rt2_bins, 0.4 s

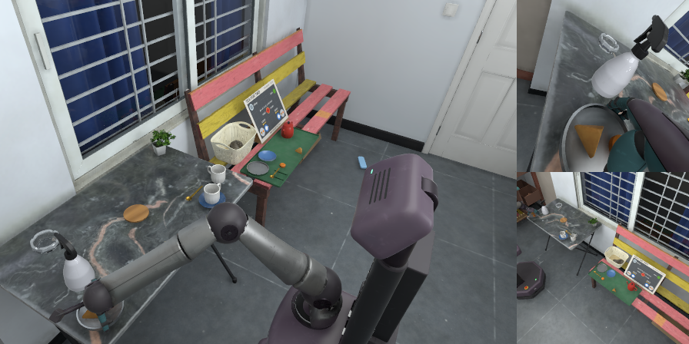R 618 304 779, 0 0 -100, 87 -49 0, 96, tips 16 -24 117, 21 116 119, 4 115 121, -12 112 120, -28 107 100. Base. Camera -2 625 1771, 33 -72 -62, -89 -46 7

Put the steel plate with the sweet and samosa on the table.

0 128 128 117 128 128 128 0 128 128 128 128 128 128 128 128 128 128 128 128 128 128 128 128 128 128
